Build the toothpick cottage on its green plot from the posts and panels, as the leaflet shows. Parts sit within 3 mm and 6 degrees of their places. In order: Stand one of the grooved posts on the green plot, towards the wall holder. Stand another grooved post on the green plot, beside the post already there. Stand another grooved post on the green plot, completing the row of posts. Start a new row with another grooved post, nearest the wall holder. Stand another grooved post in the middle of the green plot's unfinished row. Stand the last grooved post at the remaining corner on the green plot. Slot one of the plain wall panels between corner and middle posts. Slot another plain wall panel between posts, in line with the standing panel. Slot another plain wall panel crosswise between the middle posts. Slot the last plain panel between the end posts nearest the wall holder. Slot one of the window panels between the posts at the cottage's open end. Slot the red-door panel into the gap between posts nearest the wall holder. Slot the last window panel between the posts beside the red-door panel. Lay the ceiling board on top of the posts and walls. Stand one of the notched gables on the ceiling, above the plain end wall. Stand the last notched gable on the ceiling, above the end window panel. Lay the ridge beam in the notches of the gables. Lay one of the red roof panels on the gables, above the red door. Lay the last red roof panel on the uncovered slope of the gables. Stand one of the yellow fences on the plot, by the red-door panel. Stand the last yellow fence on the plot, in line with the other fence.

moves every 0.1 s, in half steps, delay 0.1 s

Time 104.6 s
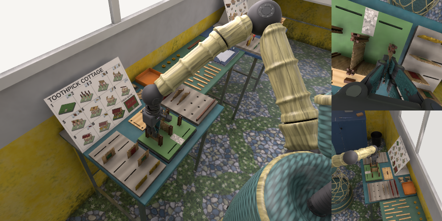C546 R489702406499600500441499419003e585580441

R500508500
hold
hold
R500502500501500498511
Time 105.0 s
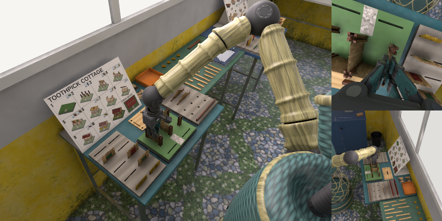C546 R489703406499600500441499419003e585581441

hold
hold
hold
hold
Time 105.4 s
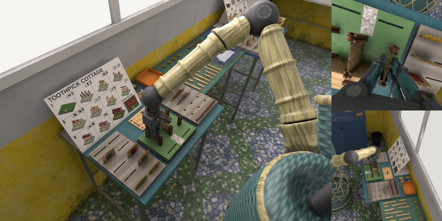C546 R489704406500600500441500419017e584581441

hold
hold
R500480500
R499460497500498500505
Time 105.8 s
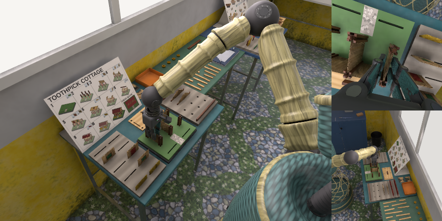C546 R489703406500600500441500419017e584581441

R497454492499494502500e520488496
R495460484500484500500e512494499
R490470471500462500500e497502501
R483480458500442500500e485512504
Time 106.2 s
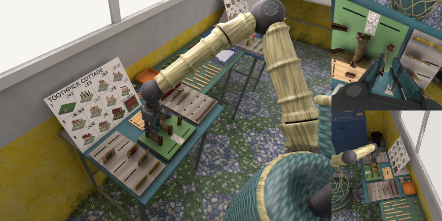C546 R488694404499600500449500414022e587578440

R481488453500428500500e476522508
R483496454500420500500e475526510
R484502455500418500500e472530511
R484504456500416500500e471532510
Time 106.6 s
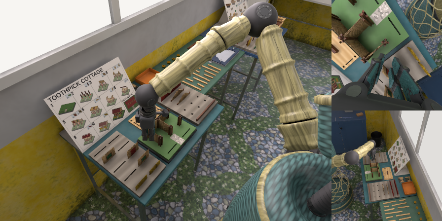C546 R484692394499600500504500400022e583582441

R484506456500416500500e469532509
R484510456500420500500e466532506
R484514456500428500500e463530502
R484520459500440500500e462526499
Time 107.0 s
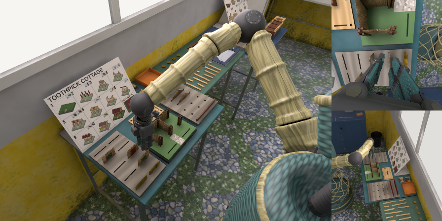C546 R481694384499600501561501421022e576589443

R489524468500460500500e470520498
R493524479500478500500e478518500
R496520489e487514503
R499514497e495506502
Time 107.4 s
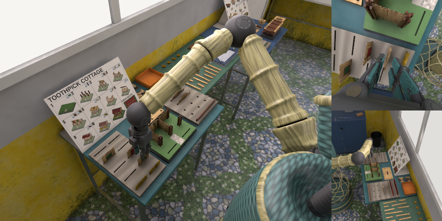C546 R478699378499600501580501441022e569594443

Re499502502
R501502498
hold
hold
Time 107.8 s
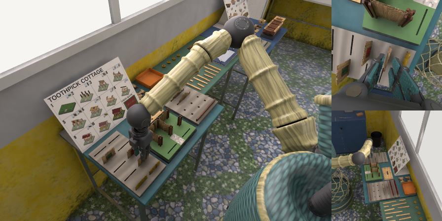C546 R478700378499600501580501440022e568595443

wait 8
R501508503
R503516504
R503524504
R502528501500498500500
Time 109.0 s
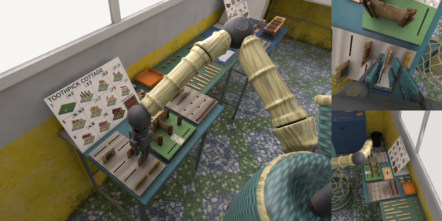C546 R479702378499600501580501440022e568595443

R501528498
R501522498
R500512500
R500506500
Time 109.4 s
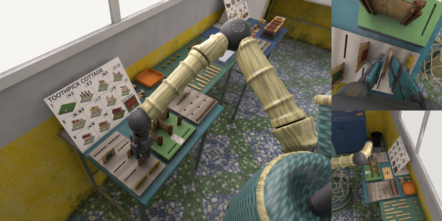C546 R479708378499600501581501441022e566597443

hold
hold
R500500500500500500478
hold
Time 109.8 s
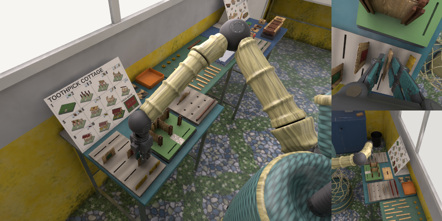C546 R479709378499600501581501441022e565598443

hold
hold
hold
hold
R500484500
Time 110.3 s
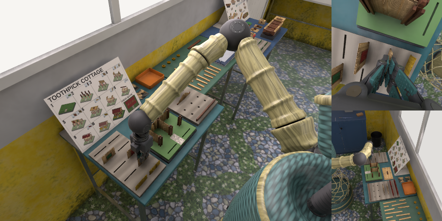C546 R479709378499600501581501441003e565598443

R502464501500502500500e517490502
R504438506500504500500e531480504
R508422515500506500500e543468503
R521416535500518500500e562462506
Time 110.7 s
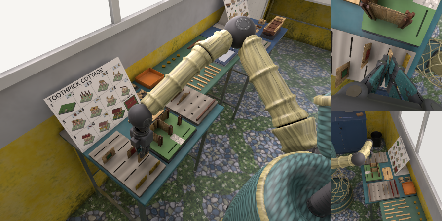C546 R480699380499600501579501439003e569595443

R532418553498530499500e579464512
R539430566498542499500e583468512
R541446571501552498500e581472511
R540460573501558498500e577478507
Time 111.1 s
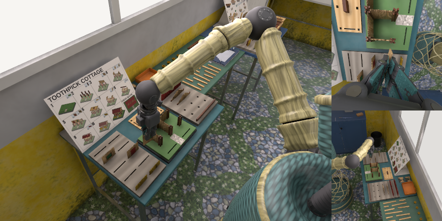C546 R487682392498600500561501421003e586587446

R542468574501564498500e575480506
R544474575501568498500e572482504
R543480572501568498500e568484502
R542486574501568498500
